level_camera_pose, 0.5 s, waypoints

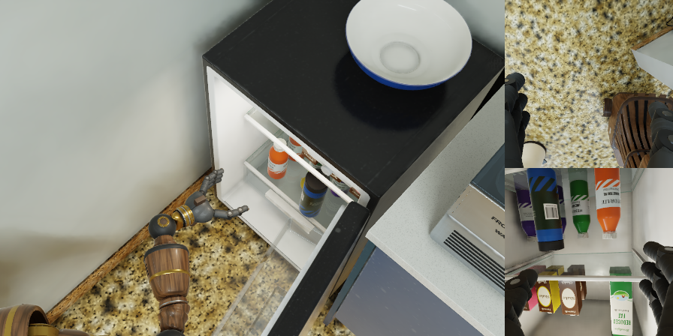R -35 1543 730, 79 22 57, -59 0 81, 113, tips 0 -66 145, 23 65 147, 0 65 147, -23 65 147. L -1078 1236 443, 0 100 0, 98 0 19, 126, tips 0 76 145, 23 -74 147, 0 -74 147, -23 -74 147. Camera 1751, 2 88 47, 100 -2 0
R491886432579522557441500581113t500500500i500500500m500500500r500500500 L231809361500600500598500519126t500500500i500500500m500500500r500500500

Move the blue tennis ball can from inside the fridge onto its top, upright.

R491897433579522557441500581113 L231820361
